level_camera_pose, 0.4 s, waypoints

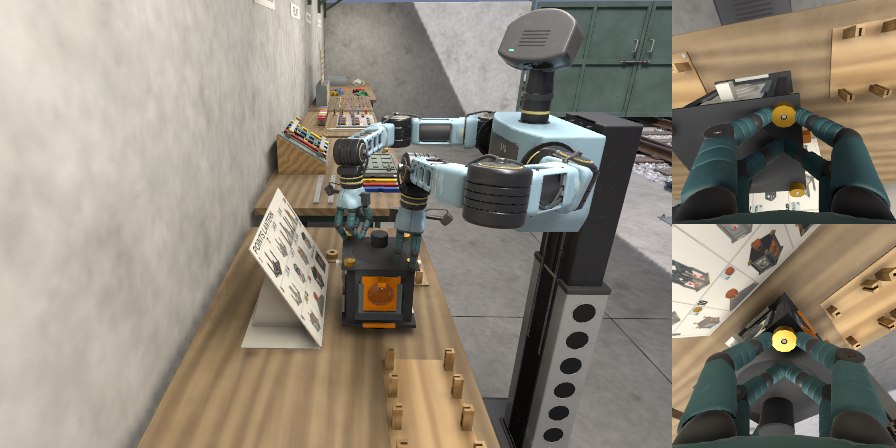R 47 480 1060, 6 100 -5, 66 0 75, 18, tips 19 -17 130, 19 18 131, -19 6 127, -19 -6 127. L 160 479 923, -8 100 1, -18 0 -98, 18, tips 19 17 131, 19 -17 131, -19 -5 127, -19 6 126. Base. Camera 676, 0 39 92, 100 0 0
R512620515506600495566500575018t500500500i500500500m500500500r500500500 L540620481492600501482500402018t500500500i500500500m500500500r500500500 B500500500

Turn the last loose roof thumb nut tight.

R507620514498600492597500475003t500514494i500477490m500490495r500509495 L543620485498600508404500473003t500485494i500524490m500509495r500491495
